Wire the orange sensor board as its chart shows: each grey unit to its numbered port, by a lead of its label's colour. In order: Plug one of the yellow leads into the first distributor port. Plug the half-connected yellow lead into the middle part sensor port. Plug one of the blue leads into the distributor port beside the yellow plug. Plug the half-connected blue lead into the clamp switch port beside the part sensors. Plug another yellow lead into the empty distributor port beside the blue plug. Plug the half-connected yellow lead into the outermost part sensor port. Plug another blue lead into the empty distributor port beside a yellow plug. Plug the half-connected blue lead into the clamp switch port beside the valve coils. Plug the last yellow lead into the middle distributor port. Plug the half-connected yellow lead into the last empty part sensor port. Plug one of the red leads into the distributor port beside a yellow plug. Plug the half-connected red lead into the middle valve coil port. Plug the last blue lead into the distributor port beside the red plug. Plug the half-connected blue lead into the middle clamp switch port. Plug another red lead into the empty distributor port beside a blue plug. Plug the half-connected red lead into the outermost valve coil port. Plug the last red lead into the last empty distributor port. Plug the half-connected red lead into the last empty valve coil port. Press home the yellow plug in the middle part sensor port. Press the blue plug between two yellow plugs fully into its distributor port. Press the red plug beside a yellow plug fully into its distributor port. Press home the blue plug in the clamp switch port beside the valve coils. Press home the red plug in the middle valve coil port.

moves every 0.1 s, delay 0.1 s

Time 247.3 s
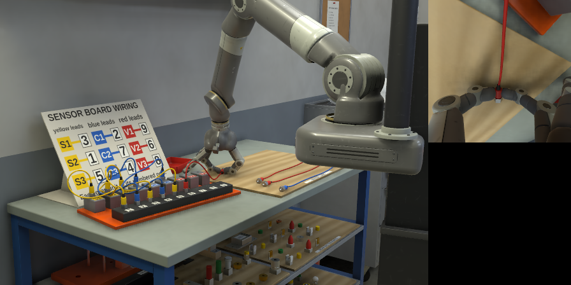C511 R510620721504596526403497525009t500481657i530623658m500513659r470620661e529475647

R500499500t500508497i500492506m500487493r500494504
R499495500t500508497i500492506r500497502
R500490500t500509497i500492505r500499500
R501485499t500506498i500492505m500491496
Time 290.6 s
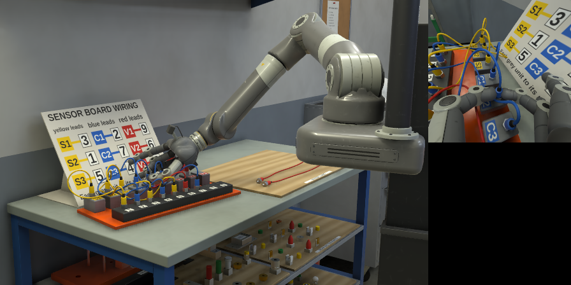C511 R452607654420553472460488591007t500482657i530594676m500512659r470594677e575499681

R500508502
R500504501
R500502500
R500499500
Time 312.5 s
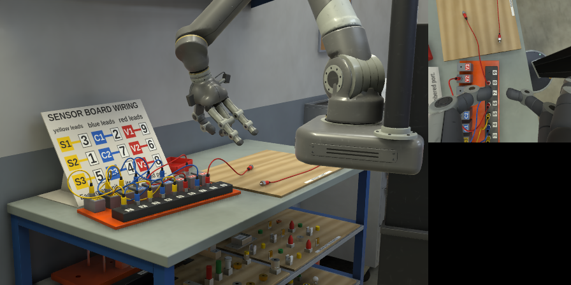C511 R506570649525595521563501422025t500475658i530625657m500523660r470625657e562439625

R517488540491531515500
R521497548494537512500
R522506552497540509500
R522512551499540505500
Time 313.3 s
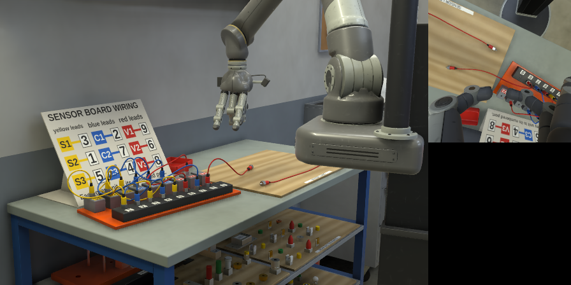C511 R522572686501600498461498408025t500475658i530625657m500523660r470625657e575440634

R514527545504541503500
R512528543505542503500
R510529542506543503500
R508530542506542502500
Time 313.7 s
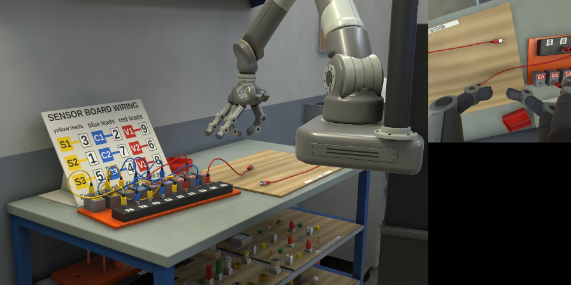C511 R528584706496600502414498450025t500475658i530625657m500523660r470625657e573448645

R508530541507541501500
R507528538507539501500
R505523532507534500500
R504518526505526499500
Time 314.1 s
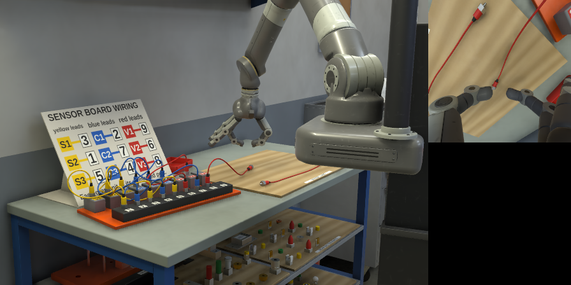C511 R532597724499599512401497511025t500475658i530625657m500523660r470625657e563458654

R502512517504517499500
R501507509503509499500
R500503504502505500500
R500501503501503500500
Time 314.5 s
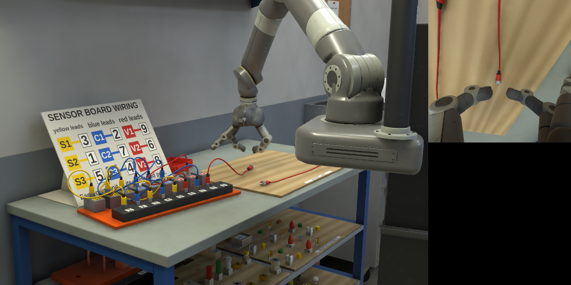C511 R534603733504599516408498539025t500475658i530625657m500523660r470625657e556464657

hold
hold
hold
R500507500502500499500
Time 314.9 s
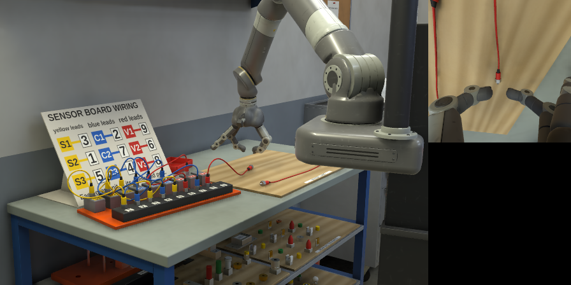C511 R534603733505599517409497542025t500475658i530625657m500523660r470625657e555465657

R500515500504500498500
R500522500505500498500
R499524500505500498500
R501522500504500498500
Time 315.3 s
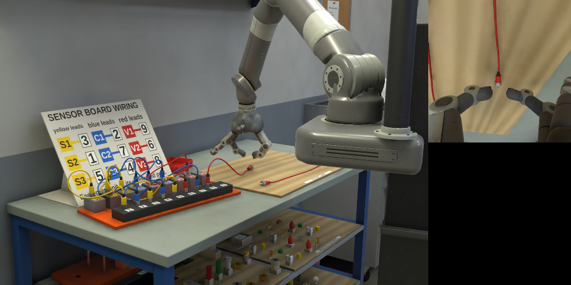C511 R534609734507598521409497542025t500475658i530625657m500523660r470625657e551467657

R500519499
R500516499
R500513500
R500509500
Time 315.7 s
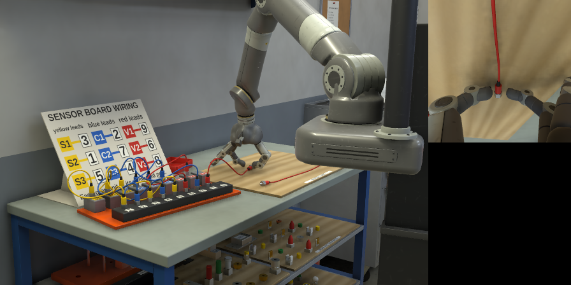C511 R534618734508597524409497542025t500475658i530625657m500523660r470625657e546473659

R500506500
hold
Rt500500501i500502498
R499503500
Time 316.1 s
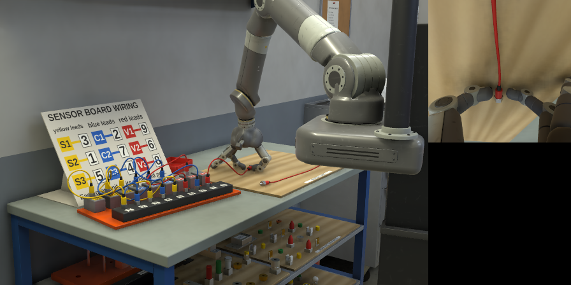C511 R534620734508597525409497542024t500475657i530625656m500523660r470625657e545474660

Ri500499500
Rt500503501m500496500
Rt500504501
Rm500496500
Rt500503501m500496500
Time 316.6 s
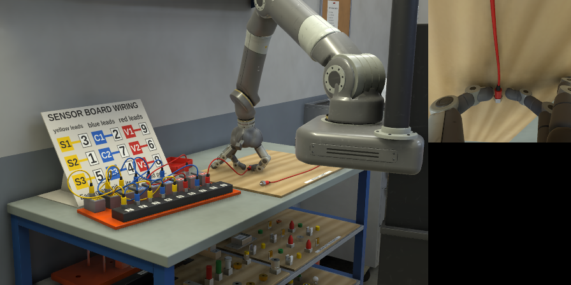C511 R534620734508597525409497542019t500477657i530623658m500520660r470625657e545474660

Rt500503501m500496501
Rm500496501
Rt500503501i500502498m500495500
Rt500503501m500495500
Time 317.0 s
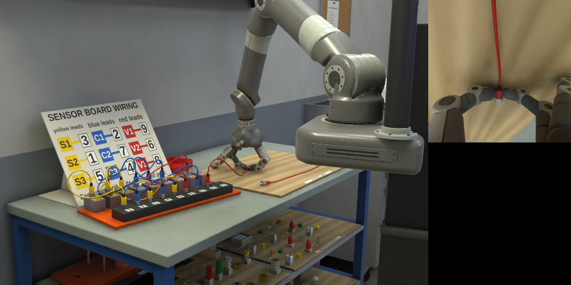C511 R534620734508597525409496542012t500480657i530623659m500515660r470625657e546474660

Rt500500499i500502498m500497499r500499501
Rt500503498i500499501m500492495r500495504
Rt500507496i500495504m500487492r500493506
Rt500508496i500491507m500487492r500493506
